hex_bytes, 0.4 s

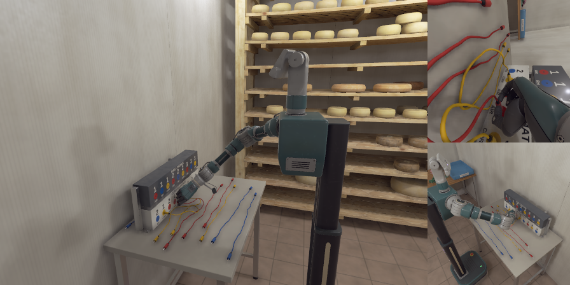R -209 700 1266, -65 72 23, -34 0 -94, 2, tips 17 34 106, 19 57 108, 6 45 65, -10 42 58, -21 41 53. Base. Camera 733, -1 27 96, 100 2 0

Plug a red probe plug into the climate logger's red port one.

7CD8018248027EA7FAFFF800800800800800800800800800800800800800800800800800800
